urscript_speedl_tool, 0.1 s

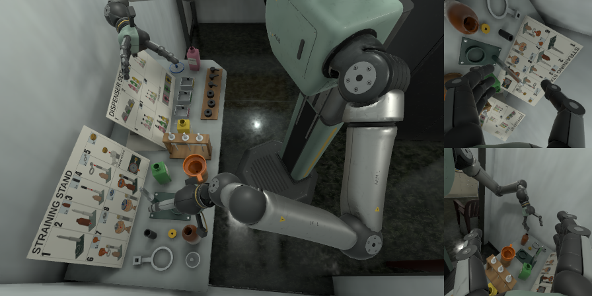R -234 498 543, 54 11 -84, -77 -33 -54, 126, tips 0 -75 145, 23 74 147, 0 74 147, -23 74 147. L -189 687 181, -72 69 4, -67 -68 -31, 81, tips 0 51 145, 23 -48 146, 0 -48 146, -23 -48 146. Base. Camera 1794, -5 88 47, 100 6 0

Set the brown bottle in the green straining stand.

speedl(in_tool([0.000, 0.000, 0.000, 0.00, 0.00, 0.00]), a=5) # right
rq_move(0) # right
set_thumb([0.000, 0.000, 0.000]) # right
set_index([0.000, 0.000, 0.000]) # right
set_middle([0.000, 0.000, 0.000]) # right
set_ring([0.000, 0.000, 0.000]) # right
speedl(in_tool([0.018, -0.027, -0.002, 0.33, -0.05, 1.19]), a=5) # left
rq_move(85) # left
set_thumb([0.000, 0.000, 0.000]) # left
set_index([0.000, 0.000, 0.000]) # left
set_middle([0.000, 0.000, 0.000]) # left
set_ring([0.000, 0.000, 0.000]) # left
set_base([0.000, 0.000, 0.00])
